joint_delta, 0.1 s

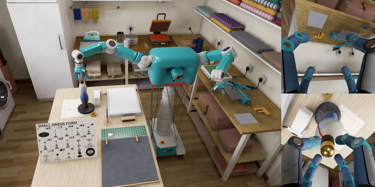R joints 52 125 -83 56 127 -87 43, 132 -813 321, 0 0 -100, -17 -99 0, 39, tips 0 -26 123, 26 0 123, 0 26 123, -27 0 123. L joints 121 40 -110 75 -66 114 -71, 473 260 375, -23 59 -77, -48 -76 -44, 84, tips 0 48 123, 49 0 123, 0 -49 123, -49 0 123. Torso joints 458. Base. Camera 1617 -613 1257, -79 16 -60, 17 98 4

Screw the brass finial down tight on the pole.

R525497490497486493269500t500499500i500500500m500500500r500500500 L500500500500500500500501i500500500m500500500r500500500 B500500500
